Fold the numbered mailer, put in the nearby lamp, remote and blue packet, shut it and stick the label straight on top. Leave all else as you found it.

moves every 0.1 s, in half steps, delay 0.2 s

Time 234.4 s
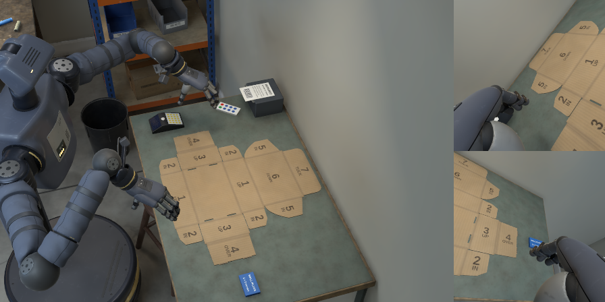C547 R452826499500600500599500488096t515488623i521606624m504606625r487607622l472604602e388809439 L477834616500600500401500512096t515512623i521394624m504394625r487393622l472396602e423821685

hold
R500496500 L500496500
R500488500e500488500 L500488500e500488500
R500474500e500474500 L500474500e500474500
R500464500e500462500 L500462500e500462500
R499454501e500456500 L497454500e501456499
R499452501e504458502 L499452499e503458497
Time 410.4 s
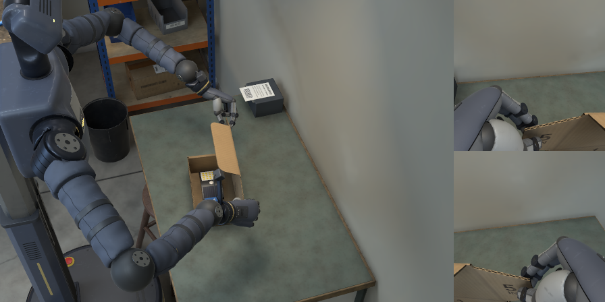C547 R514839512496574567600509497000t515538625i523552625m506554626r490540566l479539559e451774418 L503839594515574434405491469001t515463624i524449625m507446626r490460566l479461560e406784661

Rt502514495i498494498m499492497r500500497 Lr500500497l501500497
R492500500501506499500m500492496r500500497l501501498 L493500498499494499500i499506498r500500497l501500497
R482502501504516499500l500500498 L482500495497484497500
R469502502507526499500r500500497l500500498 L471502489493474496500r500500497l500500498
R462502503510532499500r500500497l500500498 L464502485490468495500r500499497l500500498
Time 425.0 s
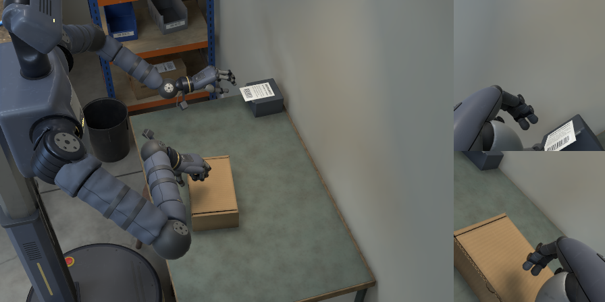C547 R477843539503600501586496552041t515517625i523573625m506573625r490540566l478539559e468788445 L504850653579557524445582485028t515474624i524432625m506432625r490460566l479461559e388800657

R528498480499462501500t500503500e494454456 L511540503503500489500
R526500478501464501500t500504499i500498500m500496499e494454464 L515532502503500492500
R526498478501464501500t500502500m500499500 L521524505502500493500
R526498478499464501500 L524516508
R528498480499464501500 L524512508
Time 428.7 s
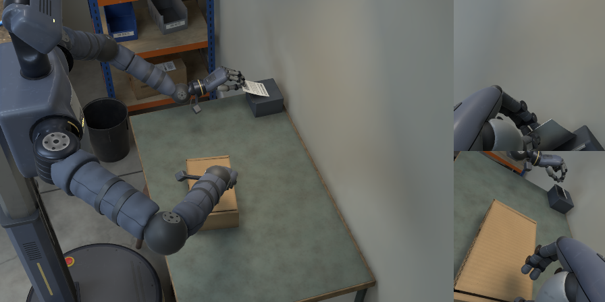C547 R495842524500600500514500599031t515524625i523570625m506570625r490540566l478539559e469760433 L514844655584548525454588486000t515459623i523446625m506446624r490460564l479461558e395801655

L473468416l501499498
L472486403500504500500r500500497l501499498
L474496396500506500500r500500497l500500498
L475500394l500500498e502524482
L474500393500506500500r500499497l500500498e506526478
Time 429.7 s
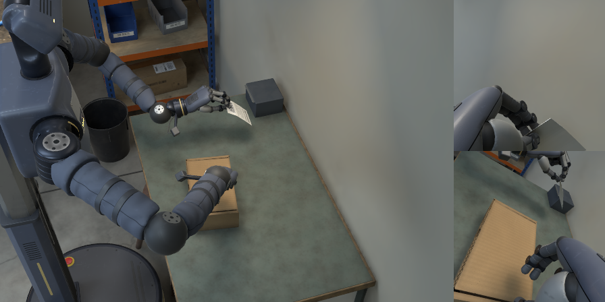C547 R495842524500600500514500599031t515524625i523570625m506570625r490540566l478539559e469760433 L500834607586547519454588490000t515458623i523447625m506447624r490459557l479460552e392811648

R500500500 L474500396500506500500r499499499l500499499
L474500396500506500500e515536448
L474500396e517534445
L472500397500504500500
L474500396500506500500
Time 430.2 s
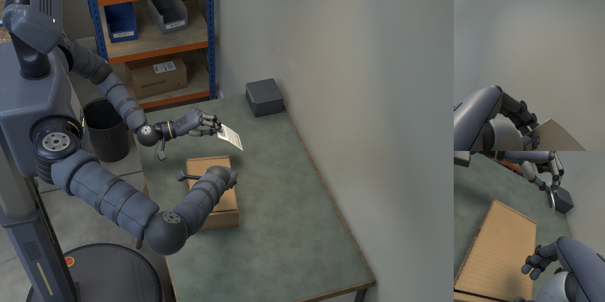C547 R495842524500600500514500599031t515524625i523570625m506570625r490540566l478539559e469760433 L493834578587548515453588492000t515458623i523447625m506447624r490458556l478458551e395821634

L474500396500506500500
L476506407500504500500e511524435
L481516427500504500500e509518448
L487520454e504512466
L494512481
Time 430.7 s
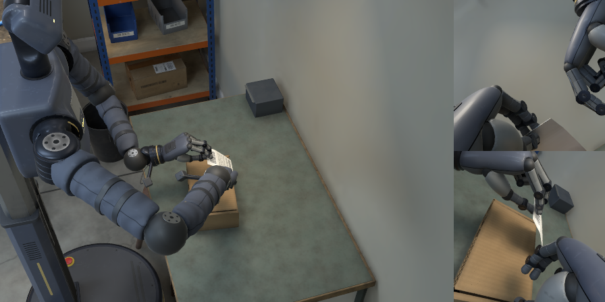C547 R495841524500600500514500599031t515524625i523570625m506570625r490540566l478539559e469760433 L486835552587548512453588494000t515458623i523447625m506447624r490458556l478458551e397828617

hold
hold
hold
L506512497500498500500
L509522497
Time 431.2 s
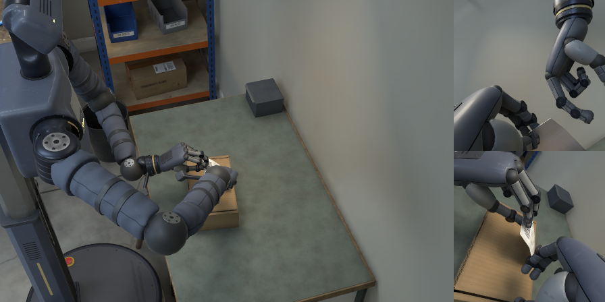C547 R495842524500600500514500599031t515524625i523570625m506570625r490540566l478539559e469760433 L485837548587548512453588494000t515458623i523447625m506447624r490458556l478458551e397829615

L503528497500498500500t500492497r500499500
R501502504 L493528498
R509514527 L485528498
R519526553500498500500 L479528498
R526532566 L480530499
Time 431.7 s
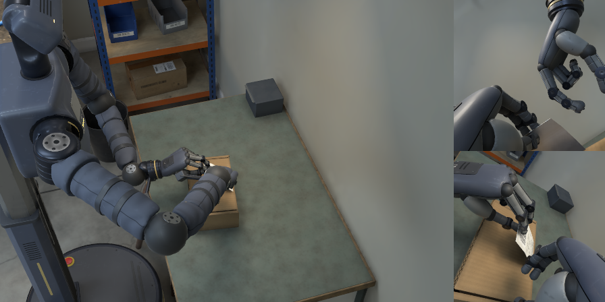C547 R496842525500600500514500599031t515524625i523570625m506570625r490540566l478539559e470761435 L485843547587548513453588494000t515458623i523447625m506447624r490457556l478458551e396830612

R525530562500498500500 L485532498
R514518539 L486532497
R504506513 L486530497
L490518498
hold
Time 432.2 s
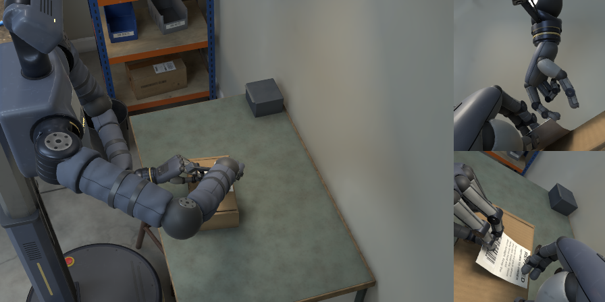C547 R501849539499600500513500599031t515524625i523570625m506570625r490540566l478539559e477766447 L480852547587548513453588494000t515458623i523447625m506447624r490457556l478458551e393831611

hold
hold
R495508532 L500500500
R491518561e521508554
R491530558
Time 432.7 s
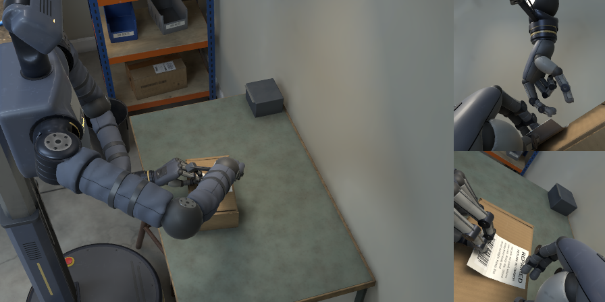C547 R501849539500600500513500599031t515524625i523570625m506570625r490540566l478539559e477767449 L479853547587548513453588494000t515458623i523447625m506447624r490457556l478458551e393831610

R494536538
R497534517
R497522503
R487500495
R478488494
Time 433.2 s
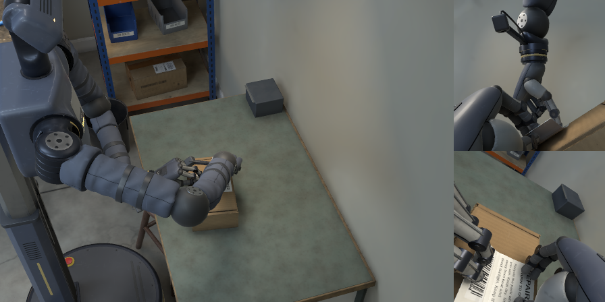C547 R499856550500600500513500599031t516523625i523570625m506570625r490540566l478539559e480771458 L479853547587548513453588494000t515458623i523447625m506447624r490457556l478458551e393831610

R472488496
R472498496 Lt500493498i499505498m500504498
R477510496
R487514498
R493518498
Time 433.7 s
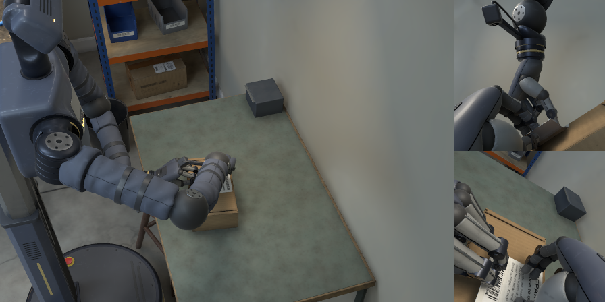C547 R493855549500600500513500599031t515524625i523570625m506570625r490540566l478539559e479770455 L479853547587548513453588494000t514458623i523447624m506447624r490457556l478458551e393831610

R496520498
R496518498 Lt501490497
hold
hold
Rm501501500 L500494500t501492497i499502499m500502498
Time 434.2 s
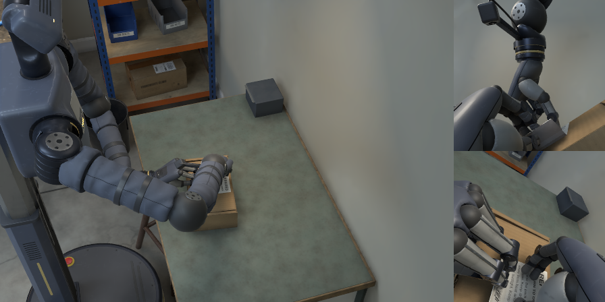C547 R492857549500600500513500599031t515523625i523570625m506569625r490540566l478539559e479771455 L479854547587548513452588494000t514460624i523448624m506447624r490457556l478458551e393831610

Rt500501499 L503490500t500497499i500501500m500501500
Rm501502501 L503490500t500501500i500499500m500499500
L501490501t500501500i500498500m500498500
Ri500501500 L501492501t500502499i500496500m500496500
Rt501505500i500499500m500499500r500500499 L503492500t500501499i500495500m500495500
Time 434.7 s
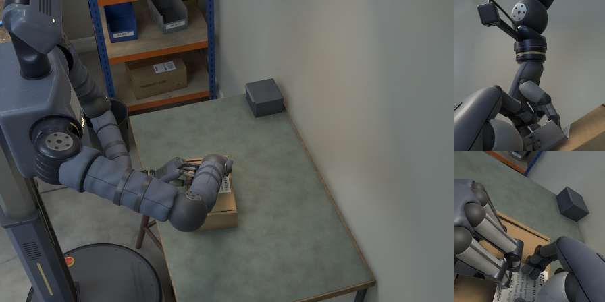C547 R492857549500600500513500599031t515522624i523569625m507569624r490540566l478539559e479772455 L480852547587548513453588494002t514464625i523447624m506447624r490457556l478458551e393831611

Rt501510499i500496500m500497500r500500497l501500497 L503492500t500509499i501487501m500488501r500502503l500502504
Rt501513498i500495499m500495499 L503492500t501518499i500482501m500481501r500502506l500501503
Rr500500497 L503494503t501518498i500484501r500500505l501502506
Rt500503500i500498500m500499500r500500497l501501498 L504494502t502515498r500500503l500501503
Rt499490502i501503501m500506502r500500502l500500503 L504496502t501510498i500496500m500497500r500500502l500500503
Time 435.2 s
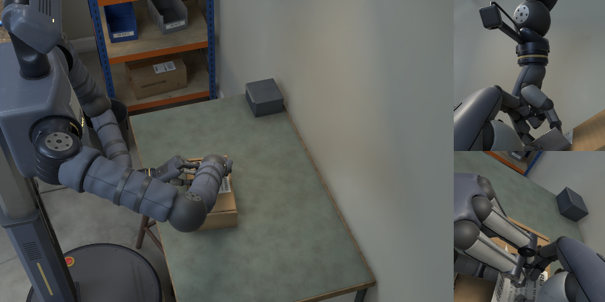C547 R492857549500600501513499599019t516532623i523567625m507565624r491540563l479539557e479772455 L481850547587548513453588494033t514478624i523430625m506430625r490459560l478459554e394831611

Ri501504501m500507502r499501504 L506494500r500500502l500500502
Rt499488502i501505501m500508502 L506494500t500501500r500500502
Rt499489502r500500502 L503494500t501497501r500500502
Rt499489502i501504501m500507502 L497496500t501495501l501500501
Rt499489501i500504501 L492500500t501494501r500501501
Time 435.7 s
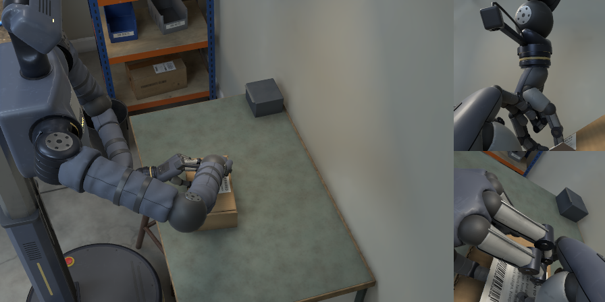C547 R492857549500600501513499599024t515529623i524568625m506568624r490541566l479539559e479772455 L482849547587548513453588494051t515491623i523424625m506424625r490459564l478460558e394831611

R499514496t500489501 L489500497t500494501r500501501e500500506
Rm500505502e501500504 L489498497t500493501l500501501
Rt500492501i500503501 L492496497t499493500r500500501
L493498498t499493500
Lt499493499
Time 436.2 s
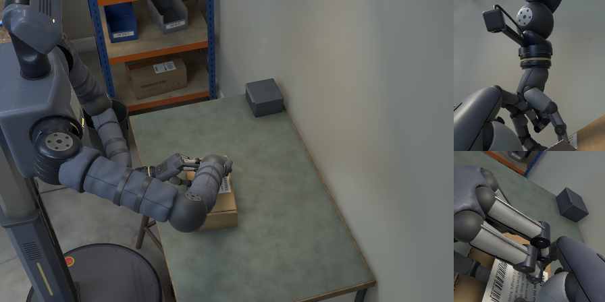C547 R492857549500600501513499599033t515522624i524570625m506570625r490540566l479539559e479771455 L480849547587547513453588494047t516487625i523424625m506424625r490460566l479461559e394830612

Rt500495501m500505502
Rt500496501 Lt499494499
Rt500497502
Rt500498501m501504502 Lt500501500
Lt500503500
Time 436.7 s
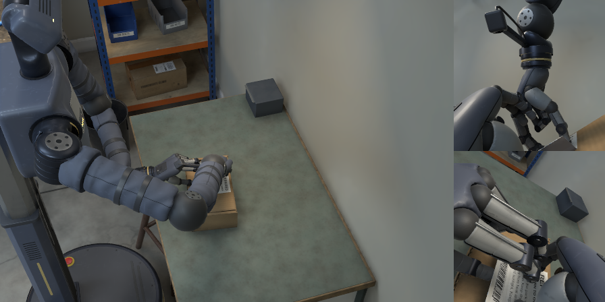C547 R492857549500600501513499599035t515520625i524570626m506571625r490540566l479539559e479771456 L479848547587547513453588494040t515480624i523424625m506424625r490460566l478461560e394830612

Rt501500500i500499500m501503502
Rt500501500 Lt500502500
Rt500502500i500498500m500503502
Rt500503500i500498499 L500500500
Rt500503499 L490502498
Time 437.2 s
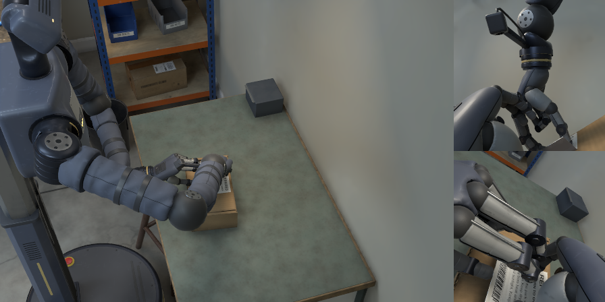C547 R492857549500600500513499599036t515520625i524572626m506571626r490540566l479539559e479771456 L479848547587548513453588494043t515482624i523424625m506424625r490460566l478461560e394830612

Rt500504499m500502502 L475502496
Rt500505499 L461500496
R499514496t500505499 L451498497
R489498494 L443496509
R479482492 L441492528
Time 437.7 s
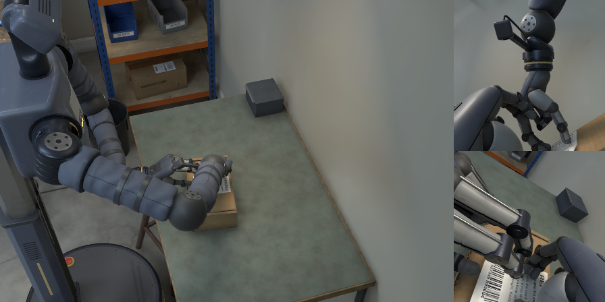C547 R492857549501600501513499599033t515522625i524570625m506570626r490540566l479539559e479771455 L472848546587548513453588494043t515482624i523424625m506424625r490460566l478461560e389831613

R462476494t500499500m501501500 L451490553
R451478494m500498498 L465486574e475474573
R451494494 L480480587e483464581
R462510494m500498499 L494476593
R477518496 L502476596
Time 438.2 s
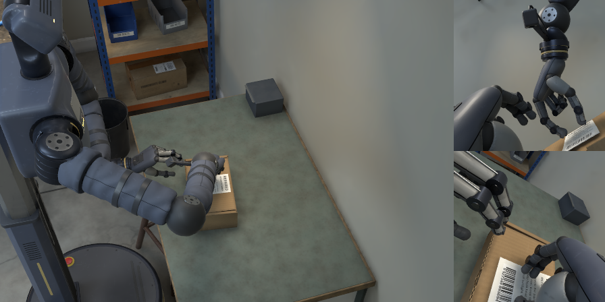C547 R483852547500600500513500599031t515524624i524570625m506571626r490540566l479539559e477771450 L460845559587548513453588494043t515482624i523424625m506424625r490460566l478461560e381826629

R492518500 L502476596
R497518500 L500476588
L499480572
R500480494 L501488542
R503448486
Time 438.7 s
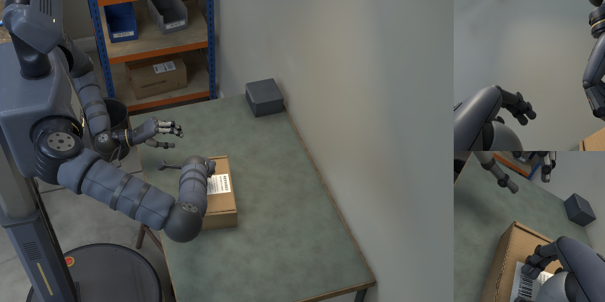C547 R479857547500600500513500599031t515524624i524570625m507570625r490540566l479539559e476775450 L460839583587548512452588494043t515482624i523424625m506424625r490460566l478461560e375813648

R505432468e497444465
R506432448e486440447 Le508500500
R510444428
R511460415
R513470411
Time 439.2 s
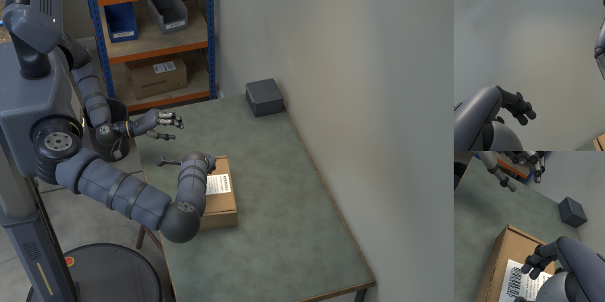C547 R480843538500600500513500599031t515524624i524570625m507570625r490540566l479539559e473763438 L460838587587548513453588494043t515482624i523424625m506424625r490460566l478461560e376811649

R513472411
R513476420
R509480434
R506488462
R502496487
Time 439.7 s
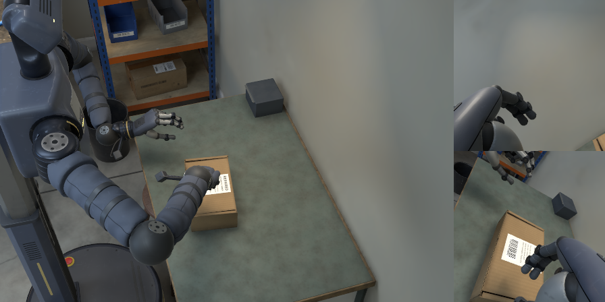C547 R483835516500600500513500599031t515524624i524570625m507570625r490540566l479539559e458756420 L460838587587548513453588494043t515482624i523424625m506424625r490460566l478461560e376811649

hold
hold
hold
hold
hold
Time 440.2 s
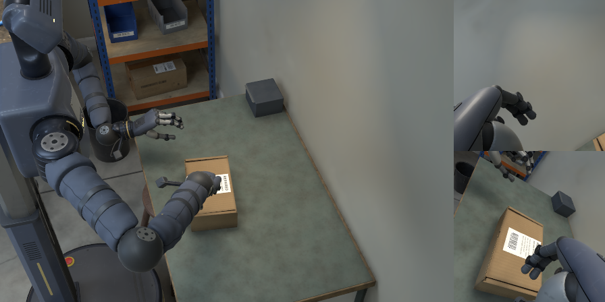C547 R484834513500600500513500599031t515524624i524570625m507570625r490540566l479539559e457756419 L460838587587548513453588494043t515482624i523424625m506424625r490460566l478461560e376811649

hold
hold
hold
hold
hold
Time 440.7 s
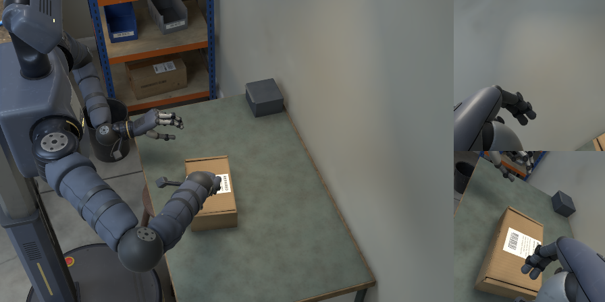C547 R484834513500600500513500599031t515524624i524570625m507570625r490540566l479539559e457756419 L460838587587548513453588494043t515482624i523424625m506424625r490460566l478461560e376811649

hold
hold
hold
hold
hold
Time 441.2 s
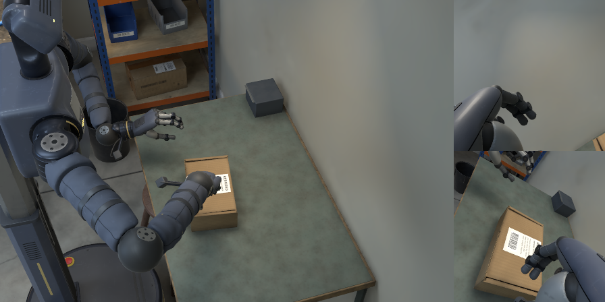C547 R484834513500600500513500599031t515524624i524570625m507570625r490540566l479539559e457756419 L460838587587548513453588494043t515482624i523424625m506424625r490460566l478461560e376811649

done
